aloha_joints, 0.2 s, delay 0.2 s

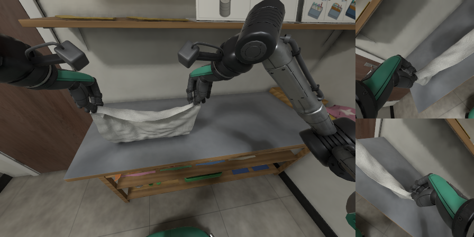R joints 71 44 -38 130 58 -105 49, 445 -121 1069, 4 1 -100, 98 22 4, 0, tips 17 49 120, 29 54 125, 4 53 124, -13 49 121, -27 51 109. L joints 92 65 -60 132 72 -89 55, 444 171 1067, 3 0 -100, -99 14 -3, 0, tips 14 -50 120, 17 -60 126, 5 -50 123, -13 -50 121, -27 -51 109. Torso joints 226. Base. Head -9 34. Camera 151 -13 1282, 73 -12 -68, -15 -99 2
[1.605, 1.133, -1.044, 2.299, 1.252, -1.552, 0.959, 0.00, 0.014, -0.050, 0.120, 0.017, -0.060, 0.126, 0.005, -0.050, 0.123, -0.013, -0.050, 0.121, -0.027, -0.051, 0.109, 1.233, 0.762, -0.656, 2.275, 1.012, -1.840, 0.864, 0.00, 0.017, 0.049, 0.120, 0.029, 0.054, 0.125, 0.004, 0.053, 0.124, -0.013, 0.049, 0.121, -0.027, 0.051, 0.109, 0.226, 0.000, 0.000, 0.000, -0.151, 0.600]

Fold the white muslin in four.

[1.730, 1.114, -0.986, 2.322, 1.400, -1.656, 0.998, 0.00, 0.019, -0.072, 0.107, 0.020, -0.036, 0.116, 0.005, -0.045, 0.121, -0.013, -0.050, 0.122, -0.027, -0.051, 0.109, 1.467, 0.875, -0.717, 2.305, 1.254, -1.848, 0.973, 0.00, 0.019, 0.071, 0.107, 0.019, 0.038, 0.117, 0.004, 0.046, 0.121, -0.013, 0.049, 0.121, -0.027, 0.051, 0.109, 0.226, 0.000, 0.000, 0.000, -0.154, 0.600]
